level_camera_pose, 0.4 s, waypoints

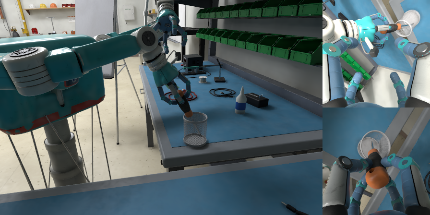R 53 240 646, 50 86 7, 4 6 -100, 23, tips 0 -17 120, 19 0 121, 0 19 121, -20 0 121. L 28 75 765, 6 69 -72, -27 71 65, 80, tips 0 47 123, 46 0 123, 0 -46 123, -46 0 123. Camera 411, -2 39 92, 100 4 0
R513560412550586507504506400023t500500500i500500500m500500500r500500500 L507519441506569428473571565080t500500500i500500500m500500500r500500500

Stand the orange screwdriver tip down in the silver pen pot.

R514563412551586507504506400008t500522485i462500469m500463470r538500470 L507519441506568427473572564079t500499500i501500500
